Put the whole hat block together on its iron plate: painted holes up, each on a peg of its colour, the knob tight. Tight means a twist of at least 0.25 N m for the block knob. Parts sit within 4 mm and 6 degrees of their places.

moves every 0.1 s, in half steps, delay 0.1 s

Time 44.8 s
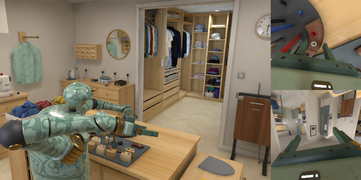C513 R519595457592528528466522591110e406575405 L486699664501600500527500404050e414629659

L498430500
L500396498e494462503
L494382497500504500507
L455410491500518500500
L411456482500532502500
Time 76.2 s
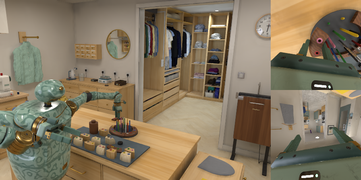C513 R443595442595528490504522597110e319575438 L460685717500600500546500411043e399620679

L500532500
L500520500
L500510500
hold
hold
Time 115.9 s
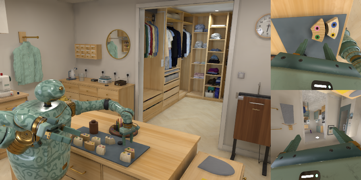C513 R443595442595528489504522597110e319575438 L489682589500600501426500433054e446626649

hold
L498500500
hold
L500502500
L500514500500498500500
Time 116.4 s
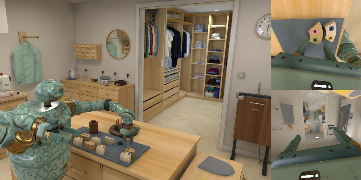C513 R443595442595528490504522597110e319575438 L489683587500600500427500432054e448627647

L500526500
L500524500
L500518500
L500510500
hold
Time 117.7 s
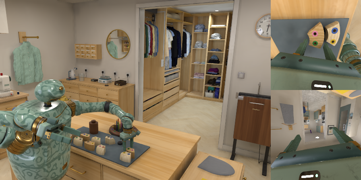C513 R443595442595528490504522597110e319575438 L489690587501600501428501431054e448630646

L498506500
hold
hold
hold
L502502500
hold
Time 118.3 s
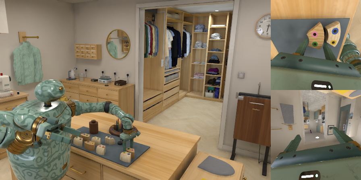C513 R443595442595528490504522597110e319575438 L489691587500600500428500431054e448631646

L500502500
hold
hold
hold
L500498500500500500479
hold
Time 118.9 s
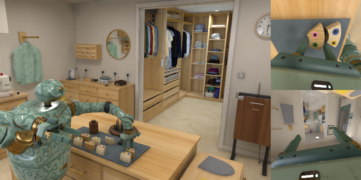C513 R443595442595528490504522597110e319575438 L489691587500600500428500431054e448631646

hold
hold
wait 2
L498476500
L498452500
L500428500
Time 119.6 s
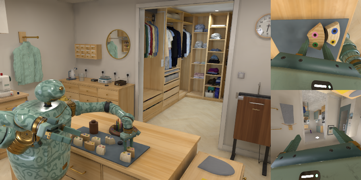C513 R443595442595528490504522597110e319575438 L489688587501600500428501431045e448630646

L499414506500494502500
L496420534500470502500
L493438564500446500500
L491454579498432500500
L490462587500426500500
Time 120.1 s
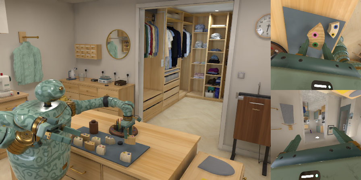C513 R443595442595528490504522597110e319575438 L489669596500600500450500414045e445621651

L488468587500424502500
L488472585500424502500
L490474585502426500500
L490474587502424500500
L490476587500424500500
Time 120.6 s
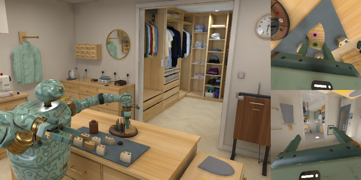C513 R443595442595528490504522597110e319575438 L486661620500600500519500402045e432619664

L490480587500424500500
L490482587502426502500
L490482587502424502500
L490482585502424500500
L488484585502424500500
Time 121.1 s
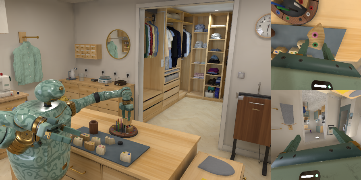C513 R443595442595528490504522597110e319575438 L484655644499600500580501439045e421618671

L488486585500426500500
L490488585500426500500
L490490585502426500500
L491492583502426502500
L490494585502426502500
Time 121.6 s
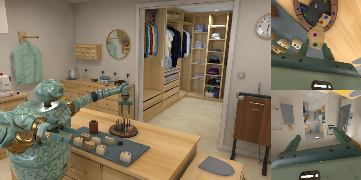C513 R443595442595528490504522597110e319575438 L481652667499600499600501507045e413618675

L490498585502424500500
L491502583502424500500
L489506583502426500500
L491514583502426500500
L491522581502428500500
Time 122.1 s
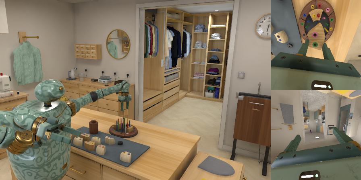C513 R443595442595528490504522597110e319575438 L479653690499600499570502571045e412618675

L494536574502436500500
L495548562502446500500
L498548538502466500500
L500540518502484498500
L499524506
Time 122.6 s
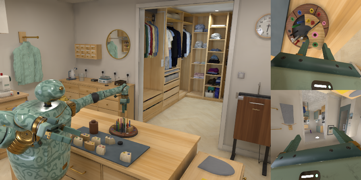C513 R443595442595528490504522597110e319575438 L477664706499600498528502596045e414620674

L498508502500498500500
hold
L500498498
hold
hold
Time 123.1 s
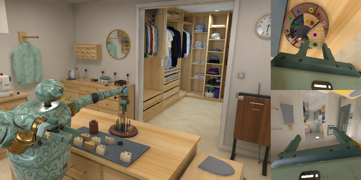C513 R443595442595528490504522597110e319575438 L477666707499600499527502596045e414621675

hold
L500498498
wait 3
L500500500
L500502502502502500500
L500504502
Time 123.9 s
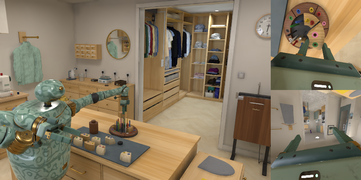C513 R443595442595528490504522597110e319575438 L477666707499600499527502596045e414621675

L500506500
L498506500
L498506500
L500508500
L500508500
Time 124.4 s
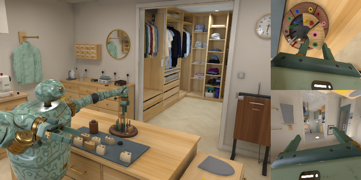C513 R443595442595528490504522597110e319575438 L477668707499600499528501596045e414621675

L500508500
L498508500500500498500
hold
L500500500
hold
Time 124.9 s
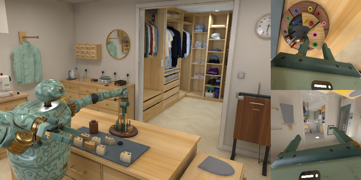C513 R443595442595528490504522597110e319575438 L477670707499600499528501596045e413622675

hold
hold
L498508500
L500522502
L500540502
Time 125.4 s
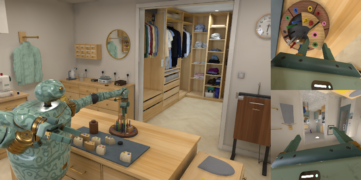C513 R443595442595528490504522597110e319575438 L477672707499600500528501596045e413622675

L500552500
L498554498
L498548496
L498538498
L498528500
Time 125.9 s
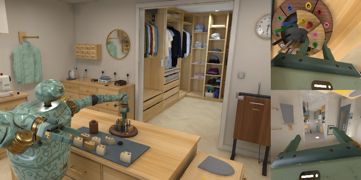C513 R443595442595528490504522597110e319575438 L477685706499600499527501596045e413625675

L498520502
L497514506500500500514
L498508504
hold
hold
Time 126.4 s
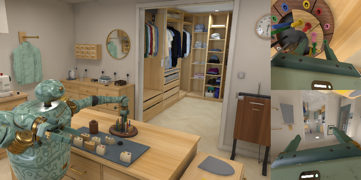C513 R443595442595528490504522597110e319575438 L477690707499600499527501596059e413627675

L500498500
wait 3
L500494500
L500470500
L500440500
L498410500
L492398497500502502500
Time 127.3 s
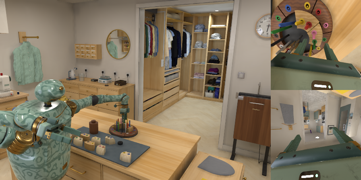C513 R443595442595528490504522597110e319575438 L477683707500600499528501596059e413625675

L464422482501512506500
L433458468503522510500
L419496467505528513500
L423520467505528513500
L441526473503522510500e442496512
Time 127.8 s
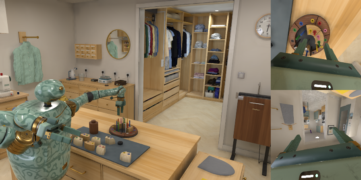C513 R443595442595528490504522597110e319575438 L466667702494600503541500591059e400619679

L458522481501514508500e463500504
L479512490
L492504497498502502500
hold
hold
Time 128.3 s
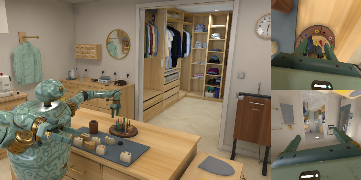C513 R443595442595528490504522597110e319575438 L456671698489599506551501586059e391618680

hold
B502498502
B505496506
B508493511
B512490515
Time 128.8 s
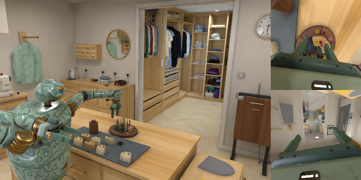C513 R445595442595528490503523597110e321575437 L455672698489599505550501586059e391618680

B516487519
B519484523
B522481527
B525479531
B528477534
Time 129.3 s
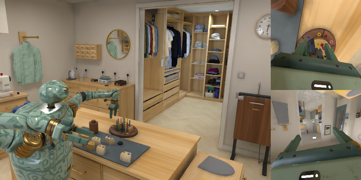C513 R460595440596528498496522597110e338575425 L451672696489599504544501590059e388618673

B530476536
L500500500 B533474539
B534473541
B535472542
B536471543
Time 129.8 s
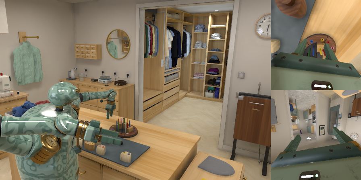C513 R490595440595528512482522596110e370575408 L444672693488599503530501595059e384618660

B537470544
B537470544
B537470544
B536471543
B535472542
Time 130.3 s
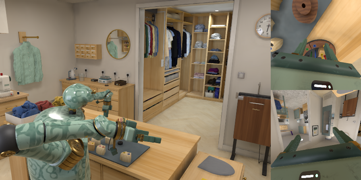C513 R523595445592528527466522591110e411575394 L436671687488599501514501599059e383618645

B534473541
B532475538
B530476535
B527477533
B525480531
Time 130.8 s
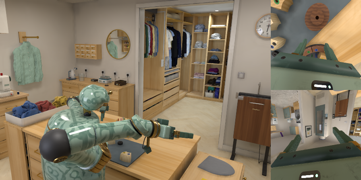C513 R553595455587528541453522585110e449575387 L430672681488599499499501600059e384618631

B522482527
B519484522
B515487518
B511490514
B508494510
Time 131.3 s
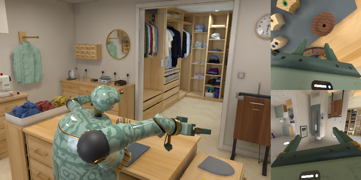C513 R571595463582528549445522580110e474575386 L427672676488599498489501599059e385618623

B505497506
hold
hold
hold
L488486481500508504503
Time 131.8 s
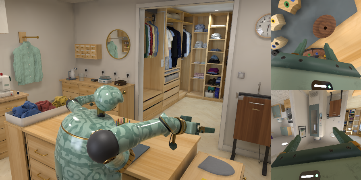C513 R574595466581528551443522579110e479575386 L426672675488599497487501599059e386618621

L476474461499516508500
L457482433501530512500
L440500411502542516500
L433518400502548520500e426478425
L435532402501550522500e434482424
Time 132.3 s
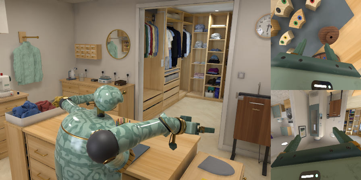C513 R574595465582528550443522579110e479575386 L417669662480598502509499600062e374614612

L445540415504544519500e448486430
L457544433504538515500e462488441
L473542457503526510500e478496465
L485536474501514506500
L493520489500506502500
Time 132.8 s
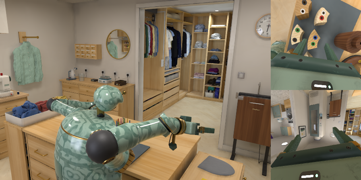C513 R574595465582528550443522579110e479575386 L404679642468593517545499589062e362611595

L498506498
L500500498
hold
L500502500
L500514502
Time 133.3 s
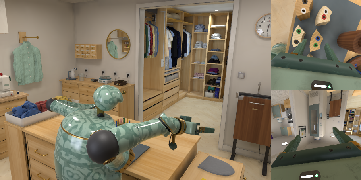C513 R574595465582528551443522579110e479575386 L403682641467593518547500588062e361611594

L500528502500498502500
L500536502
L500536500
L500524500
L500516498
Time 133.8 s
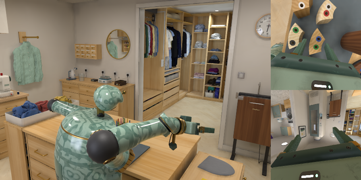C513 R574595465582528551443522579110e479575386 L403690641466592517546500589062e362613597

hold
L500502500
hold
hold
L500498500500500500469
hold
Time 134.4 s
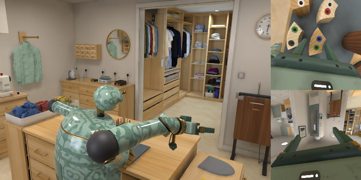C513 R574595465582528551443522579110e479575386 L403691641466593518547500588061e363613598

hold
hold
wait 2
L500474500
L506444505500502500500e495488489
L524422517500506500500e506486505
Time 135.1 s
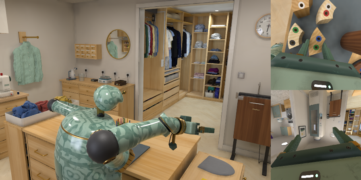C513 R574595466582528550443522579110e479575386 L403687641466593518547500588043e362612597

L544410535500512500500e521482527
L567418552500516500500e539484551
L583434564500520500500e555496569
L595448571500522502500e568506578
L600460574502524500500e576518577
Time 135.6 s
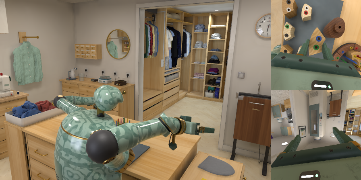C513 R574595465582528550443522579110e479575386 L419667653469593522559500581043e370609606

L604472574502526500500
L604480574502526500500
L606490574502524500500
L604498572502524498500
L595506565502522498500
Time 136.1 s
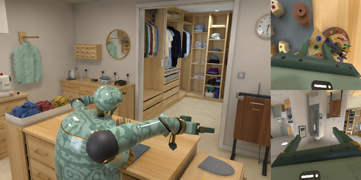C513 R574595465582528550443522579110e479575386 L448662673475593527575501566043e394618626

L580512553502520500500
L558516539504514500500
L535518524504510498500e529500507
L517514512e514498504
Le502500500
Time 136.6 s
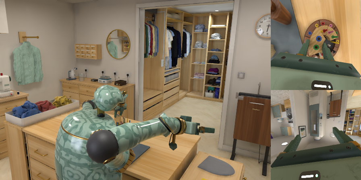C513 R574595465582528550443522579110e479575386 L464666684479593531584500555043e412625632

hold
hold
L498500500
L494502501500498502500
L490504501
L492506501
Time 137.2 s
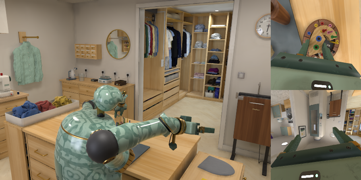C513 R574595465582528551443522579110e479575386 L464667684479593531584500555043e413625632

L496506500
L498506500500498500500
L500506500
L500508500
L500508498
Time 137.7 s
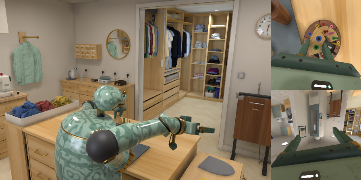C513 R574595465582528551443522579110e479575386 L463669685479593531583500556043e412625632

L498508498
L498506500
hold
hold
L500510498
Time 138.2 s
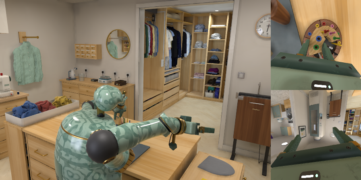C513 R574595465582528551443522579110e479575386 L463671685479593531583500556043e412626632

L500524498
L500540498
L500552500
L502554502
L502548502
